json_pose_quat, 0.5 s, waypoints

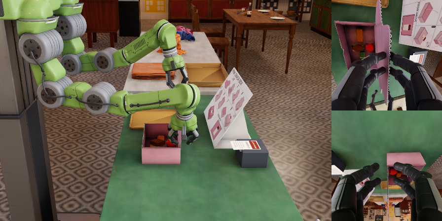R 578 -208 169, 0 50 -87, -100 -1 0, 28, tips 18 -22 146, 18 22 147, -18 22 146, -18 -21 146. L 573 35 284, 26 0 -97, 97 1 26, 1, tips 18 8 148, 18 -8 148, -18 -9 147, -18 9 147. Base. Camera 513 -1434 797, 0 92 -39, 100 0 1
{"right": {"position": [0.578, -0.208, 0.169], "rotation": [0.183, -0.685, 0.681, 0.183], "gripper": 0.028, "thumb": [0.018, -0.022, 0.146], "index": [0.018, 0.022, 0.147], "middle": [-0.018, 0.022, 0.146], "ring": [-0.018, -0.021, 0.146]}, "left": {"position": [0.573, 0.035, 0.284], "rotation": [0.093, 0.698, 0.704, 0.094], "gripper": 0.001, "thumb": [0.018, 0.008, 0.148], "index": [0.018, -0.008, 0.148], "middle": [-0.018, -0.009, 0.147], "ring": [-0.018, 0.009, 0.147]}, "base": [0.000, 0.000, 0.000]}

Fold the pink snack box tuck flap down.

{"right": {"position": [0.578, -0.208, 0.170], "gripper": 0.029, "thumb": [0.018, -0.021, 0.146], "index": [0.018, 0.022, 0.146], "ring": [-0.018, -0.022, 0.146]}, "left": {"position": [0.554, 0.035, 0.272], "rotation": [0.228, 0.666, 0.672, 0.230], "gripper": 0.000, "thumb": [0.018, -0.010, 0.137], "index": [0.018, 0.018, 0.134], "middle": [-0.018, 0.014, 0.134], "ring": [-0.018, -0.016, 0.133]}}
